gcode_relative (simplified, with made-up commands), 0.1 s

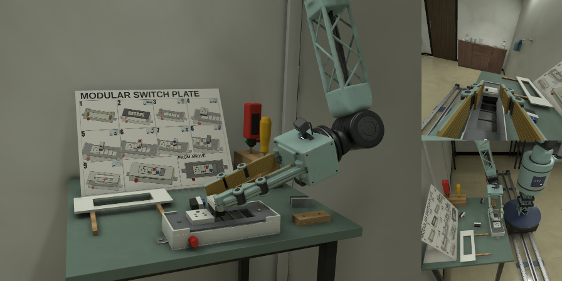R 546 -459 86, 94 -1 -33, 1 -100 7, 49. Camera 812 219 344, -33 -92 -20, -94 33 1

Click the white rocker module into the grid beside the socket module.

G91 G1 X0.1 Y0.0 Z-3.3 A0.0 B0.0 C0.0 S37.9
